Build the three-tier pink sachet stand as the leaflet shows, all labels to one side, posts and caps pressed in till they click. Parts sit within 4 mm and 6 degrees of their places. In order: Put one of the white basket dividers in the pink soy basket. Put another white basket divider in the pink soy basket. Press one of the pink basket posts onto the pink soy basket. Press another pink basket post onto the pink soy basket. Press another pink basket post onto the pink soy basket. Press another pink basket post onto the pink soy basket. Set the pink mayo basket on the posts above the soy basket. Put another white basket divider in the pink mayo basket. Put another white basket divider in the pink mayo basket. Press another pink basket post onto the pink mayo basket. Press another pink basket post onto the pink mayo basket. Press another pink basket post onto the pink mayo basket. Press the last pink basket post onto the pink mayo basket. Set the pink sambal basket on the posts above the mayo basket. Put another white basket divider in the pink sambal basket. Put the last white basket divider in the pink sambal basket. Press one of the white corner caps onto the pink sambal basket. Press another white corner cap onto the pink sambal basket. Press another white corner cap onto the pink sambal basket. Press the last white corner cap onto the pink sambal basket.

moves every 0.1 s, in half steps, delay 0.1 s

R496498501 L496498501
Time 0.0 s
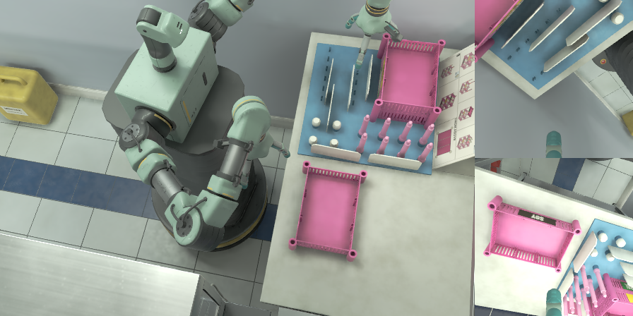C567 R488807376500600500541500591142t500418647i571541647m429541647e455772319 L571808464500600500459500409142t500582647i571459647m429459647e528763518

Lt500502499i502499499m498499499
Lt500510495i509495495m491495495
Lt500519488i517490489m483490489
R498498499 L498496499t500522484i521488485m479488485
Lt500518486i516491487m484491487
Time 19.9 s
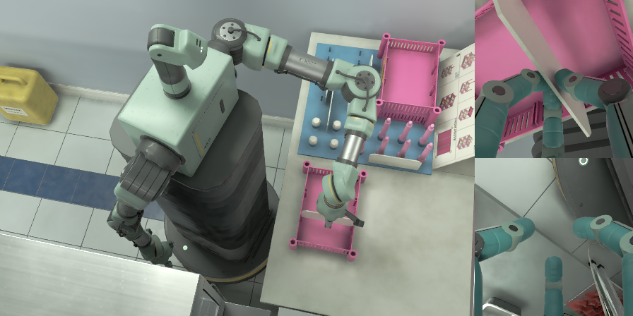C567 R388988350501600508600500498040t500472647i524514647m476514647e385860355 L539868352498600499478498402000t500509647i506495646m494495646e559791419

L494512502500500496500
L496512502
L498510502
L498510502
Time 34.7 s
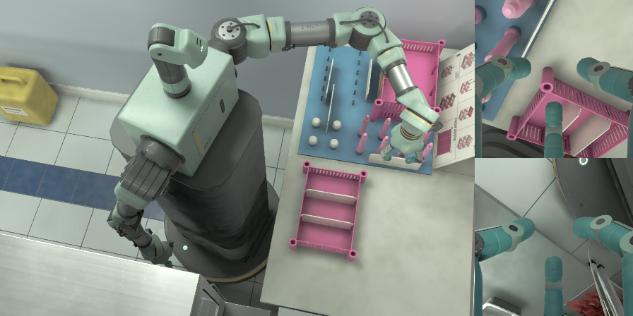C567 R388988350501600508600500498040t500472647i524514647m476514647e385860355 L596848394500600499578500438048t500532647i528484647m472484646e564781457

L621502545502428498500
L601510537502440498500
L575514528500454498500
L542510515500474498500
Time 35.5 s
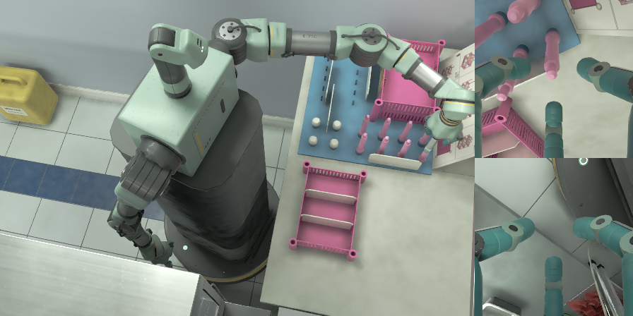C567 R388988350501600508600500498040t500472647i524514647m476514647e385860355 L620850403500600500598500483048t500532647i528484647m472484646e564783445

hold
hold
L494498498
hold
hold
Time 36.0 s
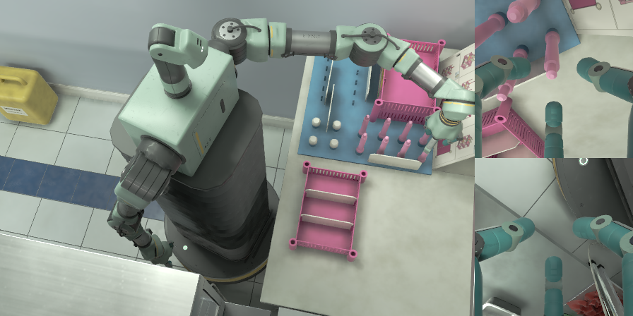C567 R388988350500600508600500498040t500472647i524514647m476514647e385860355 L620850402500600500598500482048t500532647i528484647m472484646e564783445

hold
L498524500t500496500i496502500m503502500
L498550500t500488500i489506500m510506500
L498564500t500488500m510506500
L498556498t500488500i489506500m510506500
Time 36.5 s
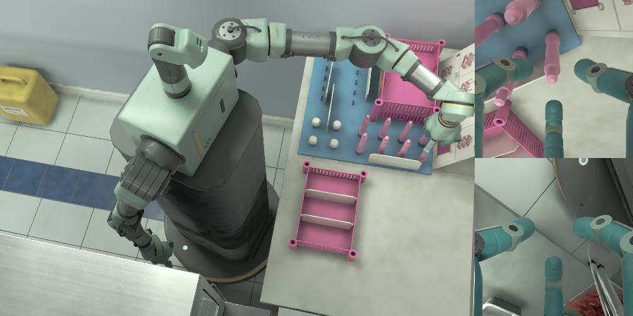C567 R388988350501600508600500498040t500472647i524514647m476514647e385860355 L620854403500600500598500482039t500527647i524486647m476486647e564785444

L498538500t500492500i490505500m510506500
L496522500t500492496i489506495m510506495
L496508500500500498500t500497500i497502500m503501500
Lt500493497i490506495m510505495
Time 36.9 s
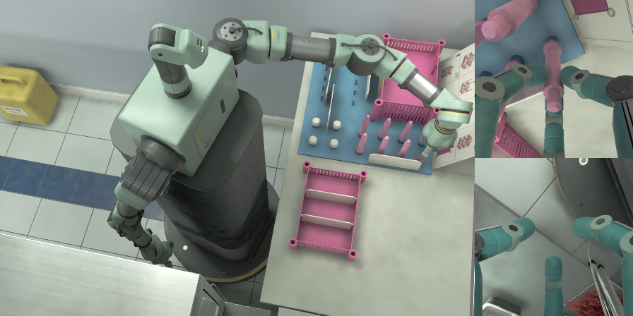C567 R388988350500600508600500498040t500472647i524514647m476514647e385860355 L620862402500600500598500482014t500515646i513493646m486493646e563790442

Lt500483492i478512486m522512487
Lt500474483i467519473m532518474
Lt500475484i468518474m531517475
Lt500478486i470517477m529516478
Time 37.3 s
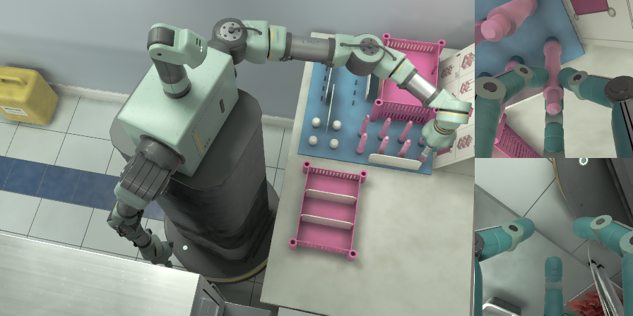C567 R388988350500600508600500498040t500472647i524514647m476514647e385860355 L620863402500600500598500482011t500512645i512493646m487493646e563791442

Lt500479487i471516478m528516479
L496496500
L498476500
L498452500
L498422500
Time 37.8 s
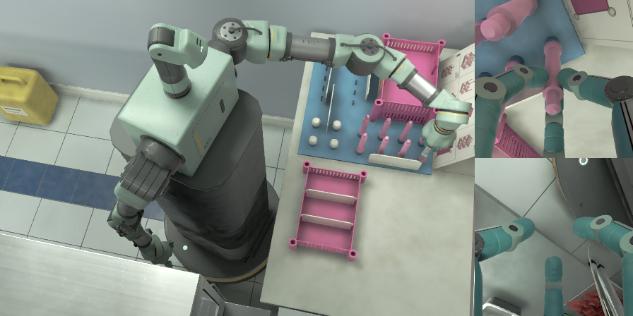C567 R388988350500600508600500498040t500472647i524514647m476514647e385860355 L620861402500600500598500482011t500512645i512493646m487493646e564789443

L494408496
L487410476500506500500
L477426449500512500500t500480488i472516478m528515480
L462448413500520500500
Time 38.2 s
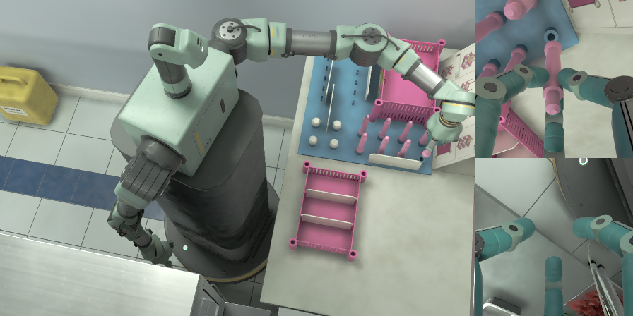C567 R388988351501600508600500498040t500472647i524514647m476514647e385860355 L620847400500600500598500481011t500512645i512493646m487493646e565780443

L449466385500526500500
L439480370500532500500
L430488368500534500500
L423494370500534500500
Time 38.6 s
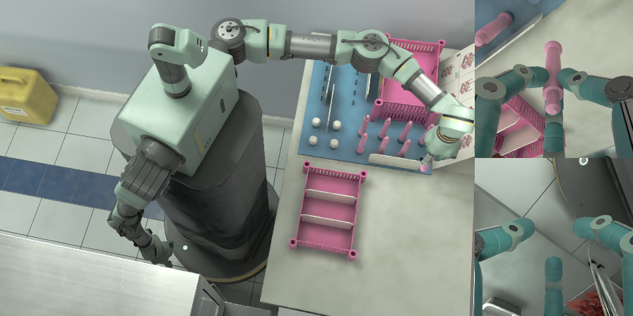C567 R388988350500600508600500498040t500472647i524514647m476514647e385860355 L611841380500600500594500465011t500512645i512493646m487493646e563777431

L415498374500534500500
L409502378500534500500
L405504384500534500500
L399506391500534500500e470514419
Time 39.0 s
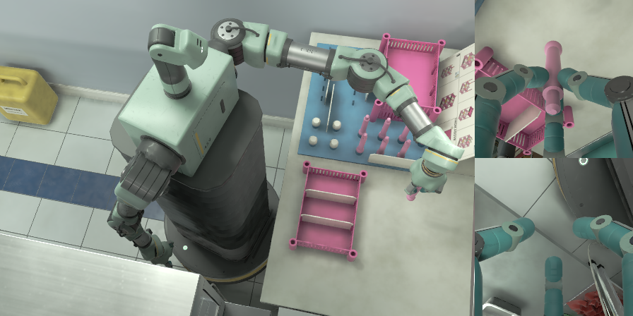C567 R388988350501600508600500498040t500472647i524514647m476514647e385860355 L597842358500600500584500446011t500512645i512493646m487493646e559777416

L393508395500534500500
L387508401498534500500
L384510407498534500500
L382510415498532502500
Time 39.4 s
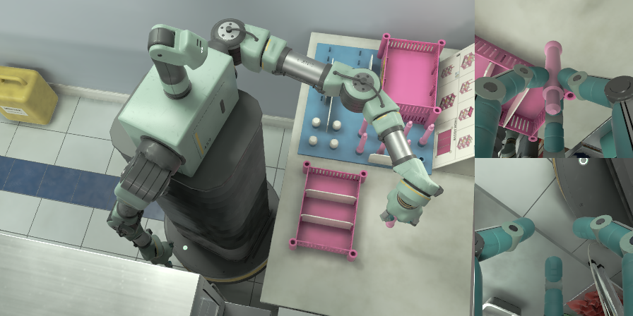C567 R388988350501600508600500498040t500472647i524514647m476514647e384860355 L578843339501600500572500430011t500512645i512493646m487493646e553779404

L386510425500530502500
L404508443500524500500
L427506460500518500500
L457504479i471515478
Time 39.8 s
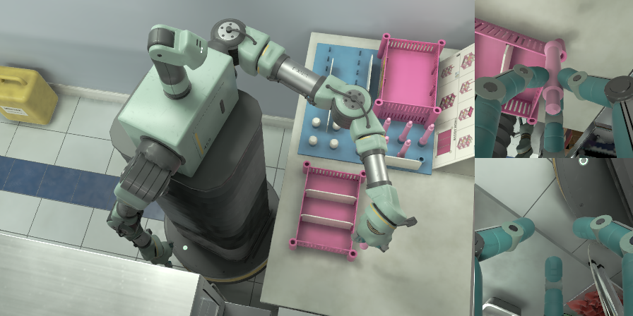C567 R388988350501600508600500498040t500472647i524514647m476514647e384860355 L561845327500600500560500420011t500512645i512493646m487493646e548780396

hold
hold
hold
hold
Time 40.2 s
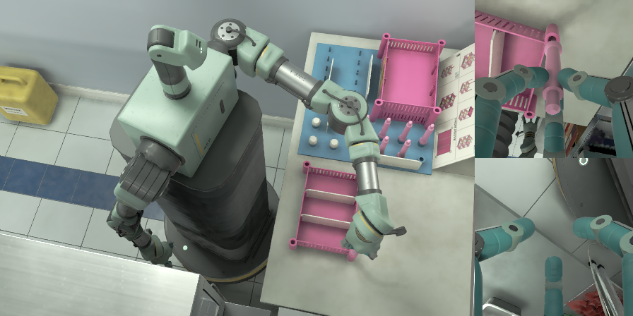C567 R388988350501600508600500498040t500472647i524514647m476514647e384860355 L556846324500600500556500417011t500512645i512493646m487493646e546781394

L498496502
L498498502
L498502504500502500500
L500508506
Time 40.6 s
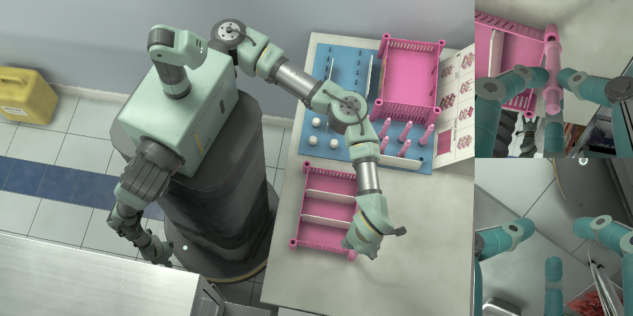C567 R388988350501600508600500498040t500472647i524514647m476514647e384860355 L556846324500600500556500417011t500512645i512493646m487493646e546781394

L500512508
L500512508
L500512506498500500500
L500510504
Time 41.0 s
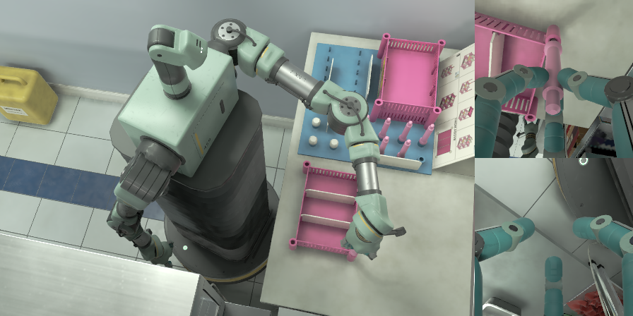C567 R388988350501600508600500498040t500472647i524514647m476514647e384860355 L556849325500600500556500417011t500512645i512493646m487493646e547782394

L498510504
L498510504
L498512504
L500512504
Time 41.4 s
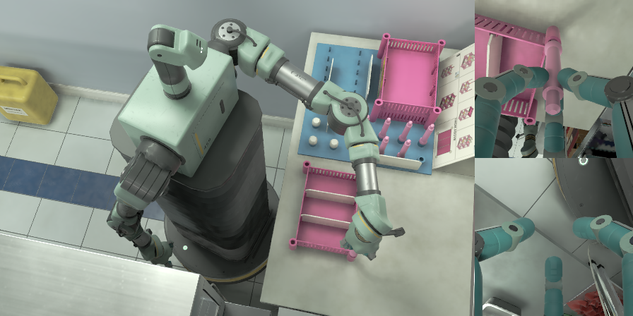C567 R388988350501600508600500498040t500472647i524514647m476514647e384860355 L556851325500600500555500417011t500512645i512493646m487493646e547784395

L500512502i471515478m528514480
L500512502
L498510502
L498510504
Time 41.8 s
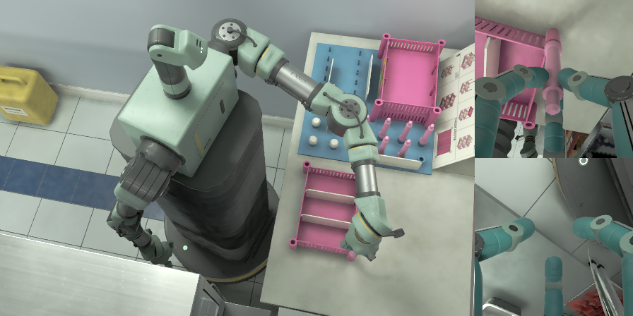C567 R388988350501600508600500498040t500472647i524514647m476514647e384860355 L556854325500600500556500417011t500512645i512493646m487493646e546786394

L498510504
L498512504
L498516504
L500520504
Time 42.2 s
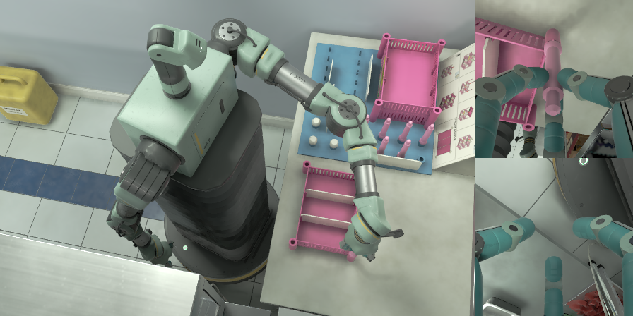C567 R388988350501600508600500498040t500472647i524514647m476514647e384860355 L556855325500600499556499417011t500512645i512493646m487493646e546786394

L500498502
Lt500480488i470515477m529514479
Lt500479487i472517478m528516479
hold
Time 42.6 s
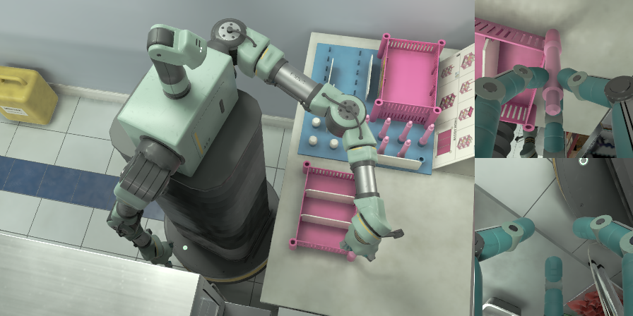C567 R388988350501600508600500498040t500472647i524514647m476514647e384860355 L556855325500600500556500417011t500512645i512493646m487493646e546786394

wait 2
L498496504t500484492i479512486m521512487
Lt500495498i493504497m507504497
Lt500501500i501500500m499500500
L500492504t500502500i502499500m498499500
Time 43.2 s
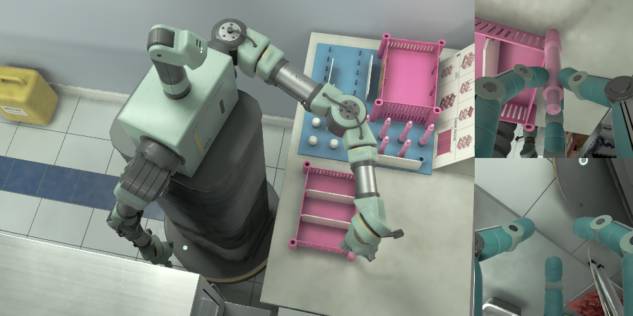C567 R388988350501600508600500498040t500472647i524514647m476514647e384860355 L556854325500600500556500417013t500514646i513493647m486493646e546786394

L498474504t500503499i502499499m498498499
L498450504t500504499i504498499m497498499
L500426506t500513500i511493500m489493500
L504418514500498500500t500514501i513492501m488493501
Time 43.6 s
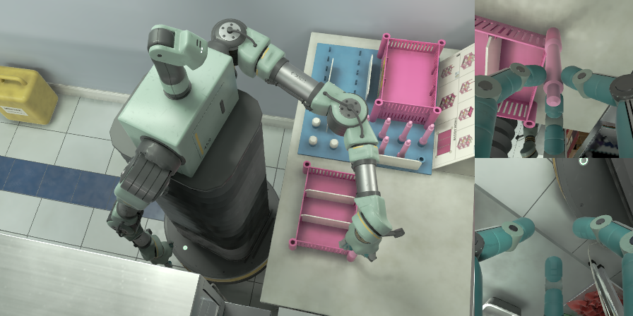C567 R388988350501600508600500498040t500472647i524514647m476514647e384860355 L556850325500600500555500417021t500518645i516491646m483491646e547782395

L519428538500490500500t500511501
L536450565500482500500i505497500
L555474597500474500500
L567492620500468500500
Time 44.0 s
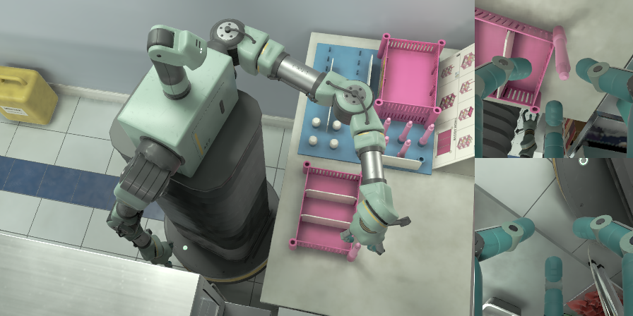C567 R388988350501600508600500498040t500472647i524514647m476514647e384860355 L560838331500600499561499421047t500531647i527484647m473484647e553775404

L574504632500464500500
L576512636500462500500
L574516634500462500500e535520619
L574518634502462500500e525522619
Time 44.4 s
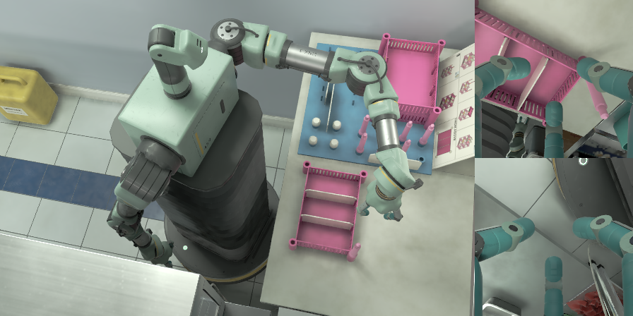C567 R388988350501600508600500498040t500472647i524514647m476514647e384860355 L572839351501600499575499434048t500532647i528484646m472484647e561776421

L574518634502462500500
L576518634502464500500
L576522632500464500500
L576524632500464500500
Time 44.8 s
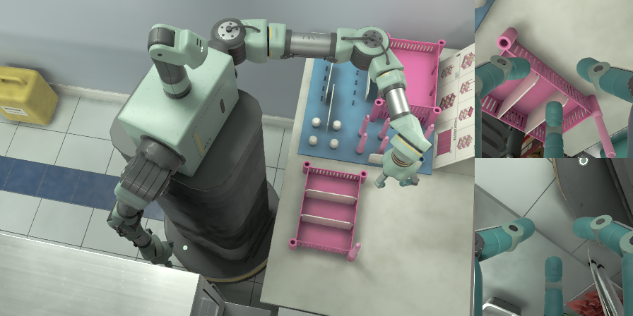C567 R388988350501600508600500498040t500472647i524514647m476514647e384860355 L587843377501600500589499455048t500532647i528484646m472484647e565780446

L573524628500464500500
L567522620500466500500
L555520599500472500500
L540514575500478500500
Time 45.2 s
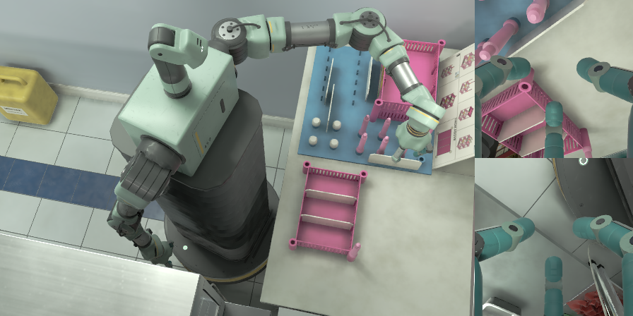C567 R388988351500600508600500498040t500472647i524514647m476514647e384860355 L599847397500600500596499472048t500532647i528484646m472484647e564782458

L523508543
hold
hold
hold
